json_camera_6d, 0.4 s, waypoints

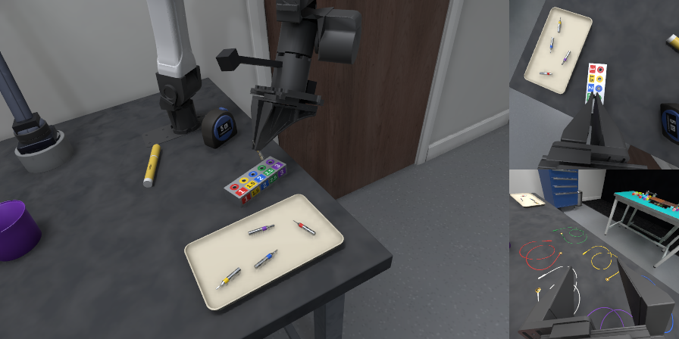R -608 189 302, 89 43 -16, -31 32 -90, 75. L 5 -43 528, -16 96 22, -58 -27 77, 5. Camera 372, -13 -78 -62
{"right": {"position": [-0.608, 0.189, 0.302], "rotation": [0.332, -0.847, -0.416, -0.314, 0.317, -0.895], "gripper": 0.075}, "left": {"position": [0.005, -0.043, 0.528], "rotation": [-0.800, 0.003, -0.600, -0.578, -0.273, 0.769], "gripper": 0.005}}

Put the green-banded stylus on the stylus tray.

{"right": {"position": [-0.608, 0.189, 0.302], "rotation": [0.332, -0.847, -0.416, -0.313, 0.317, -0.895], "gripper": 0.075}, "left": {"position": [-0.005, -0.022, 0.505], "rotation": [-0.969, 0.118, -0.216, -0.242, -0.304, 0.921], "gripper": 0.003}}
